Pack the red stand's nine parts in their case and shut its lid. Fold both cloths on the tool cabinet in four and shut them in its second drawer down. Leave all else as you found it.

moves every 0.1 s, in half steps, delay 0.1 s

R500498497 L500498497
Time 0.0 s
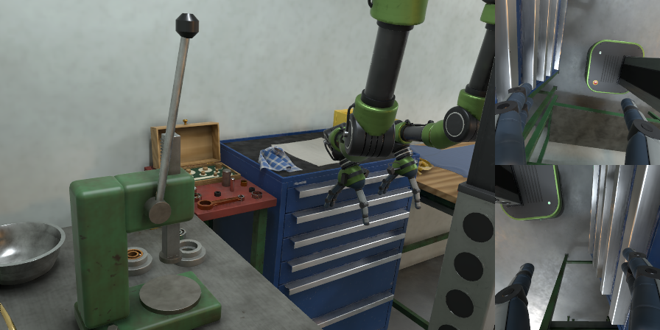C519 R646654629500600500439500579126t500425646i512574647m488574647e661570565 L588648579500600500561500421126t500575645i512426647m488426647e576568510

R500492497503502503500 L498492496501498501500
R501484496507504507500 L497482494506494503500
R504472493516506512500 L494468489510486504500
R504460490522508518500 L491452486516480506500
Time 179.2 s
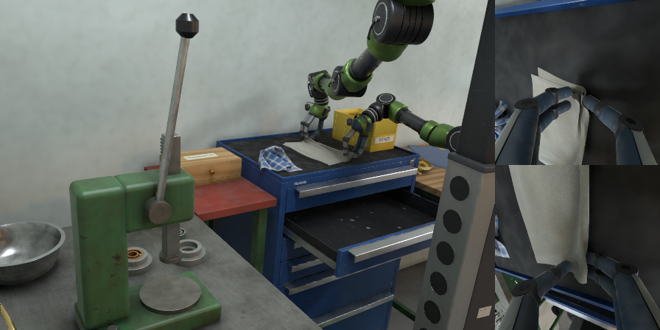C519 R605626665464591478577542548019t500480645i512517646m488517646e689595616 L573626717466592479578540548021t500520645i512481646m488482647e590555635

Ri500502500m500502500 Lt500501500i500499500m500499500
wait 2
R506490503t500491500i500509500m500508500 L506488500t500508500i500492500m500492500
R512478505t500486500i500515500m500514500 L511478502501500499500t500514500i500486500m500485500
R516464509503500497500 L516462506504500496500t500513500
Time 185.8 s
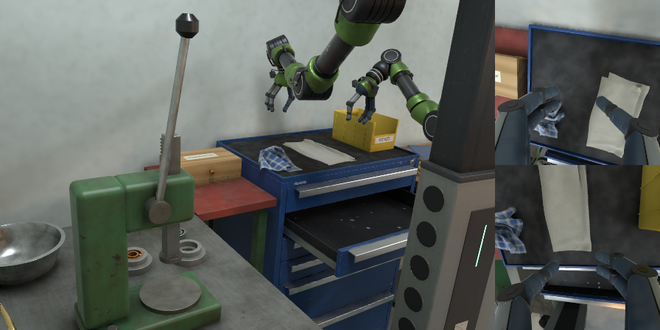C519 R607592667477597496583522551054t500464646i512535646m488535646e663581606 L537592693483599498580515558054t500536646i512465647m488464647e555553602

R494502500499506499500t500498500i500502500m500502500 L498498493501500499500t500502500i500498500m500499500
R490504505500514497500 L497498489506500497500t500510500i500490500m500491500
R483508509498524496500 L494498483510502495500t500518500i500482500m500482500
R479512511498532493500 L489498479512502492500t500524500i500476500m500476500
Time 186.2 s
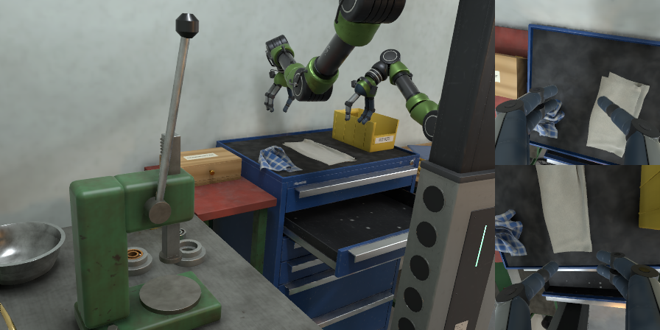C519 R606593668478597497585521548057t500462646i512536646m488536646e663581606 L536592692484599500580513558064t500541646i512460647m488460647e555554601

R476514514497538492500 L489500476514504491500t500523500i500478500m500473499
R472516515498540490500 L488498475515502490500t500519500i500478499m500478499
R471516517498542490500 L489500474515502490500m500486499
R471516517497542492500 L489498474515502490500t500509499i500491499
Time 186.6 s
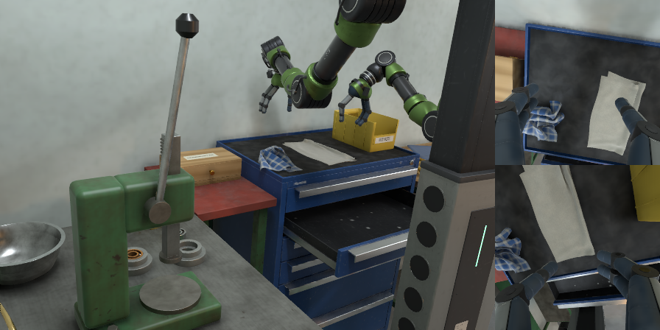C519 R603595670482598499594517529058t500462646i512537646m488537646e662581605 L535592689489599508582505557121t500569646i512432647m488430647e553559596

R474514517498542493500 L489500474514504491500m500498500
R474516517498542493500 L488498475514504491500
R474516517500542492500 L491498475515504492500t500501500
R472516518498542490500 L489500474515502490500
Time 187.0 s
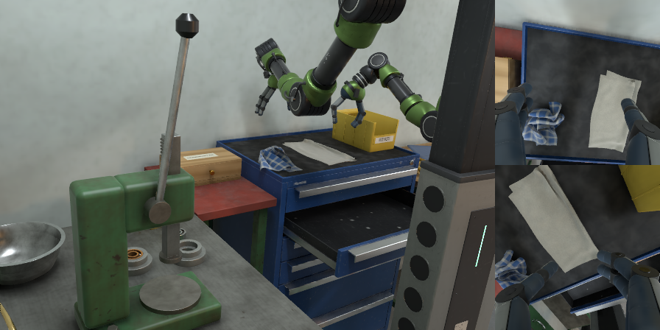C519 R598598673487599500599513506058t500462646i512537646m488537646e661581605 L533592686495599516583496556126t500575645i512426646m488426647e552563591

R472514518498542490500 L489500474515502490500
R472514518497542492500 L488500475515502490500
R472516518498542493500 L488498475517502491500
R472516518498542493500 L491498475515502492500
